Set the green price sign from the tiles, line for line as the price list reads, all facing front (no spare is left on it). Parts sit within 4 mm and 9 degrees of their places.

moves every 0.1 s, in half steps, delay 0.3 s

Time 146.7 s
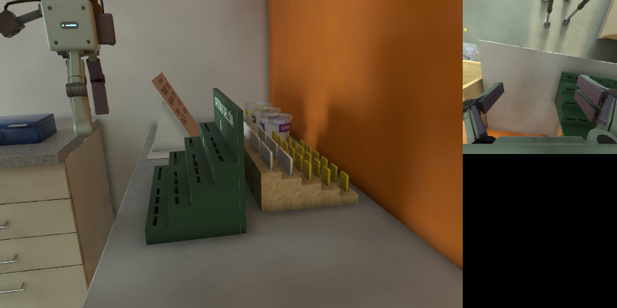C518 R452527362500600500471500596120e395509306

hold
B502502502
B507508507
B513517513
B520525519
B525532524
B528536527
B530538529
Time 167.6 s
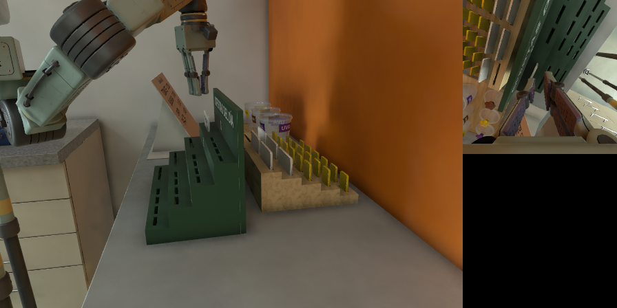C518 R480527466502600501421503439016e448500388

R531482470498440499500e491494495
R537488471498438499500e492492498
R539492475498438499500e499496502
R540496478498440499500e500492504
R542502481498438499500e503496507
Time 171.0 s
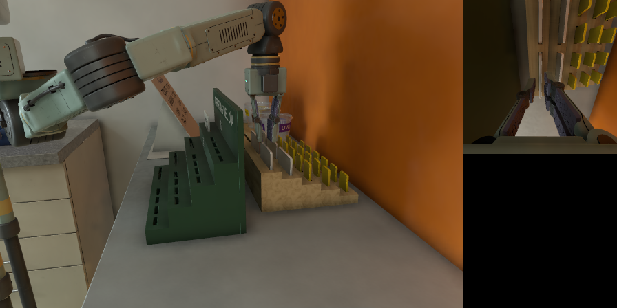C518 R518553441500600500599500513016e451513384

R502526501
R500520500
R500514500
R500508500
hold
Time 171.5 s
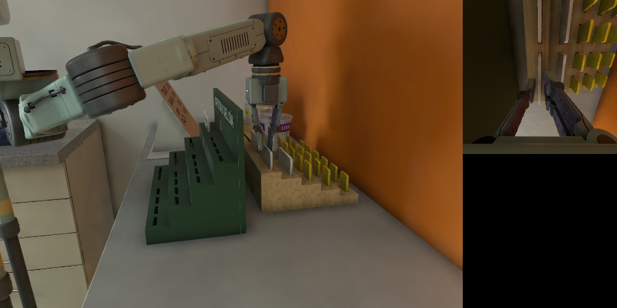C518 R519558441500600500599500513016e452516384

hold
hold
R500500500500500500484
hold
hold
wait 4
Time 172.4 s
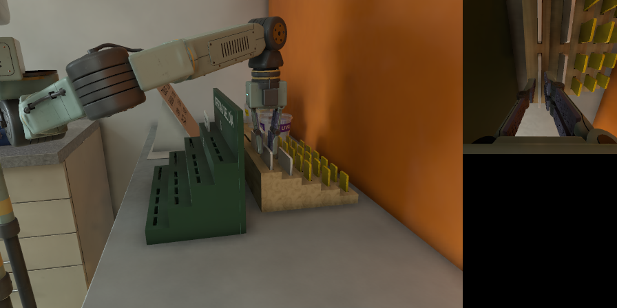C518 R519560441500600500599500513016e452517383

hold
hold
hold
R500498500
R501496498
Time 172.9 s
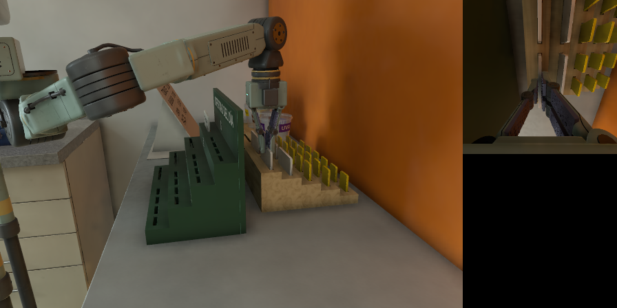C518 R519560441500600500599500513004e452517383

R500484500
R500468500
R500448500
R500428500
R499414502500510500500
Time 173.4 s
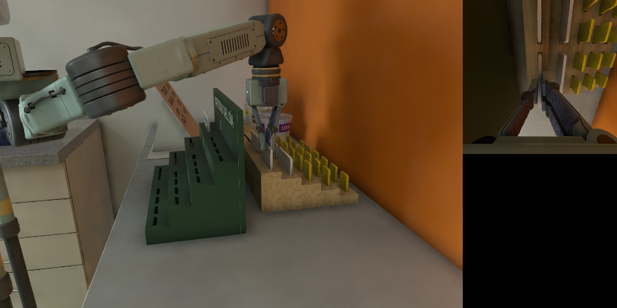C518 R519558441500600500599500513004e452516383

R499410506500532500500
R498414511500550500500
R495424516500558500500
R491432523500562500500
R488438528500564500500
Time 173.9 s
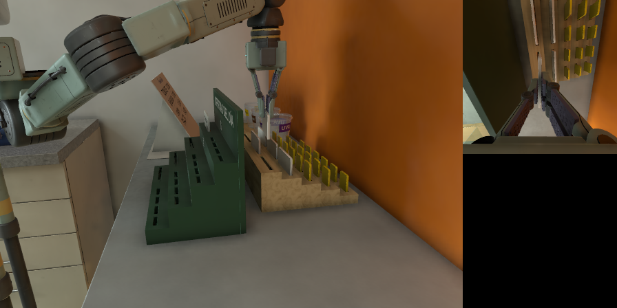C518 R518537442500600501600500497004e451506388

R483446532500564500500
R477452537500564500500
R470462538500564500500e498480518
R462468538500564500500e500490512
R459476536499564502500e503498507
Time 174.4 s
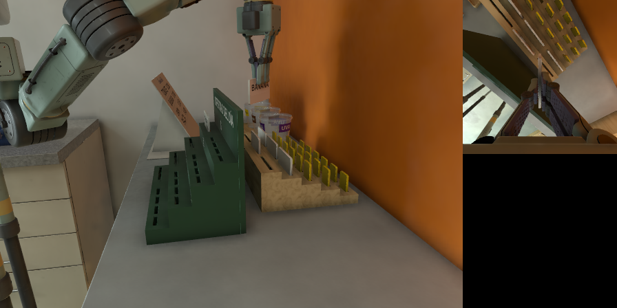C518 R515520449500600500582500443004e449494396

R455482535501564503500e498494503
R453488534502564501500e499500497
R451490531500564500500e503508495
R449494530500564500500e499504494
R445498527501564503500e496502495
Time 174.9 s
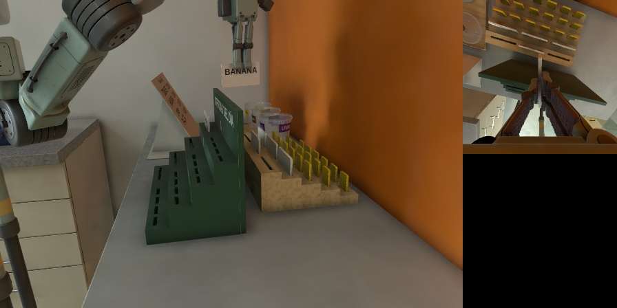C518 R506513458500600500541500409004e449490399

R445500525501564503500e497504493
R445502525502566501500e502510492
R445508525500566500500e498504492
R443514524501566503500e498506492
R447522521501564503500e495502490
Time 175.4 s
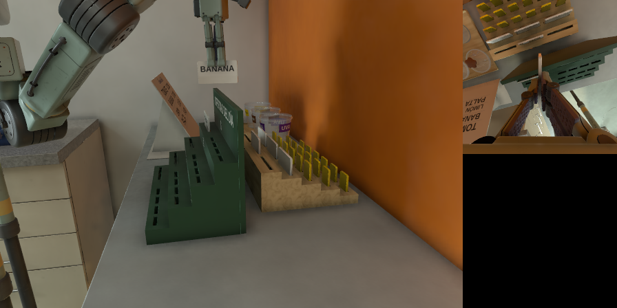C518 R490512467501600500477500403004e448491397

R452532520501564503500e502510489
R457544520500564500500e500512488
R466556517500562500500e506522487
R475568513501566503500e502518485
R485574509502566501500e492506483
